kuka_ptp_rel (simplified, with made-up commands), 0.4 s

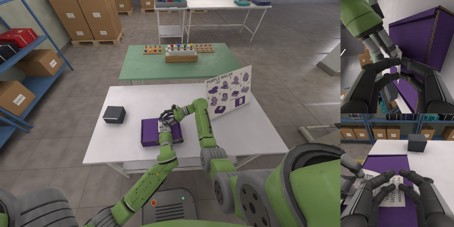R joints 5 12 22 62 101 -118 42, 548 -16 110, 2 87 -49, 100 -1 2, 7, tips 18 -11 147, 18 11 147, -18 10 146, -18 -12 147. L joints -51 -32 40 94 -25 -77 77, 468 -21 118, 85 -1 -52, -52 1 -85, 0, tips 19 12 141, 18 1 136, -18 -1 137, -18 11 141. Torso joints 715. Base. Head -7 53. Camera 102 -9 773, 60 -7 -80, -12 -99 0

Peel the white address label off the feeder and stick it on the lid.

R: PTP_REL {A1 -0.02, A2 0.06, A3 -0.04, A4 -0.06, A5 -0.03, A6 0.04, A7 -0.04}
R: GRIP(7.0)
R: SET_middle({middle_x 0.0, middle_y 1.3, middle_z 0.9})
L: PTP_REL {A1 -0.63, A2 -0.57, A3 -0.01, A4 0.49, A5 -0.18, A6 -0.48, A7 0.71}
L: SET_thumb({thumb_x -0.5, thumb_y 15.2, thumb_z 10.4})
L: SET_index({index_x 0.0, index_y -19.8, index_z 17.0})
L: SET_middle({middle_x 0.0, middle_y -19.4, middle_z 16.8})
L: SET_ring({ring_x 0.0, ring_y 21.6, ring_z 16.1})
